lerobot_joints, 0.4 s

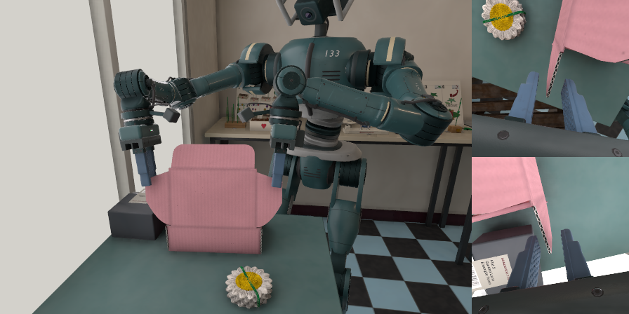R joints 75 26 -59 55 -107 91 -90, 632 -210 175, 11 20 -97, 90 39 18, 26. L joints 70 18 -65 92 -121 102 -4, 513 47 177, 21 -2 -98, -90 -39 -19, 28. Torso joints 414. Base. Camera 1087 267 431, -83 -46 -31, -48 88 -2
{"right_j1.pos": 75.1, "right_j2.pos": 26.1, "right_j3.pos": -58.7, "right_j4.pos": 55.5, "right_j5.pos": -107.5, "right_j6.pos": 91.2, "right_j7.pos": -90.3, "right_grip.pos": 23, "left_j1.pos": 69.7, "left_j2.pos": 17.9, "left_j3.pos": -64.8, "left_j4.pos": 91.6, "left_j5.pos": -120.7, "left_j6.pos": 101.7, "left_j7.pos": -3.5, "left_grip.pos": 25, "t1.pos": 413.7, "forward.pos": 0.0, "left.pos": 0.0, "turn_left.pos": 0.0}

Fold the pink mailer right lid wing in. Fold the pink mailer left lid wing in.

{"right_j1.pos": 75.0, "right_j2.pos": 26.0, "right_j3.pos": -58.8, "right_j4.pos": 55.4, "right_j5.pos": -107.6, "right_j6.pos": 91.0, "right_j7.pos": -90.3, "right_grip.pos": 0, "left_j1.pos": 70.0, "left_j2.pos": 18.3, "left_j3.pos": -65.7, "left_j4.pos": 91.3, "left_j5.pos": -120.2, "left_j6.pos": 100.7, "left_j7.pos": -4.0, "left_grip.pos": 0, "t1.pos": 413.2, "forward.pos": -0.1, "left.pos": 0.1, "turn_left.pos": 0.0}
